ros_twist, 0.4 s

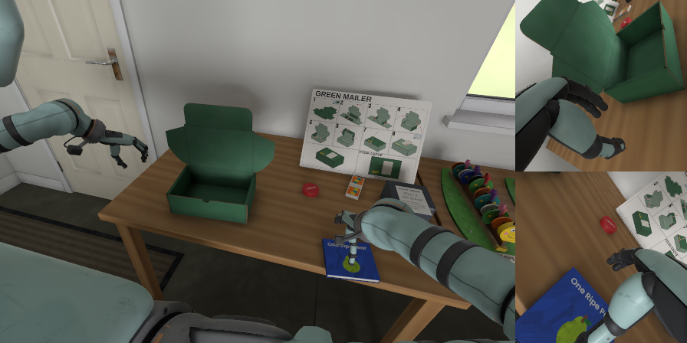R 499 -384 819, 2 1 -100, 97 23 2, 81, tips 12 -23 97, 18 101 96, 3 102 98. L 549 232 904, 14 -6 -99, -69 71 -14, 40, tips 13 -13 104, 18 -65 105, 4 -65 105. Base. Camera 42 -263 1323, 79 19 -58, 26 -97 3

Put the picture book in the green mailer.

right_twist: {linear: {x: -0.018, y: -0.053, z: -0.016}, angular: {x: 0.00, y: -0.04, z: -0.17}}
right_gripper: {position: 0.081}
right_thumb: {thumb_x: 0.003, thumb_y: -0.014, thumb_z: -0.012}
right_index: {index_x: 0.000, index_y: 0.012, index_z: -0.010}
right_middle: {middle_x: 0.000, middle_y: 0.012, middle_z: -0.010}
left_twist: {linear: {x: 0.000, y: 0.000, z: 0.000}, angular: {x: 0.00, y: 0.00, z: 0.00}}
left_gripper: {position: 0.040}
left_thumb: {thumb_x: 0.000, thumb_y: 0.000, thumb_z: 0.000}
left_index: {index_x: 0.000, index_y: 0.000, index_z: 0.000}
left_middle: {middle_x: 0.000, middle_y: 0.000, middle_z: 0.000}
cmd_vel: {linear: {x: 0.000, y: 0.000}, angular: {z: 0.000}}
